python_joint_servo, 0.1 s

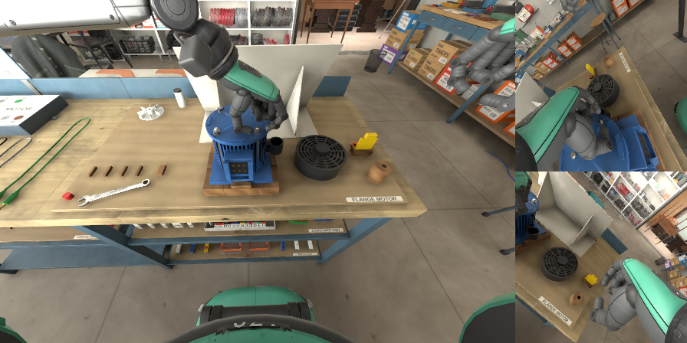R joints 139 96 -91 128 97 -89 24, 380 -332 276, 1 0 -100, 98 18 1, 11, tips 17 28 106, 18 65 107, 7 43 74, -10 40 66, -21 39 60. L joints 120 39 -99 108 116 -53 -14, 435 -16 180, -1 0 -100, -20 98 0, 14, tips 18 -26 107, 18 -67 108, 6 -44 71, -10 -40 63, -22 -39 56. Torso joints 226. Base. Head -2 43. Camera 143 -3 411, 63 -2 -78, -3 -100 1
right.servo_j([2.428, 1.670, -1.593, 2.228, 1.687, -1.549, 0.414])
right.gripper.move(0.011)
right.move_thumb(0.017, 0.028, 0.106)
right.move_index(0.018, 0.065, 0.107)
right.move_middle(0.007, 0.043, 0.074)
right.move_ring(-0.010, 0.040, 0.066)
right.move_little(-0.021, 0.039, 0.060)
left.servo_j([2.100, 0.677, -1.736, 1.883, 2.033, -0.931, -0.244])
left.gripper.move(0.014)
left.move_thumb(0.018, -0.026, 0.107)
left.move_index(0.018, -0.067, 0.108)
left.move_middle(0.006, -0.044, 0.071)
left.move_ring(-0.010, -0.040, 0.063)
left.move_little(-0.022, -0.039, 0.056)
torso.move(0.226)
base.move(0.000, 0.000, 0.000)
head.move(-0.034, 0.749)

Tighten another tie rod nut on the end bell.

right.servo_j([2.429, 1.670, -1.592, 2.229, 1.687, -1.550, 0.415])
right.move_little(-0.020, 0.039, 0.059)
left.servo_j([2.103, 0.682, -1.737, 1.889, 2.027, -0.928, -0.242])
left.gripper.move(0.013)
left.move_index(0.017, -0.067, 0.108)
left.move_middle(0.006, -0.043, 0.074)
left.move_ring(-0.010, -0.040, 0.065)
left.move_little(-0.021, -0.039, 0.058)
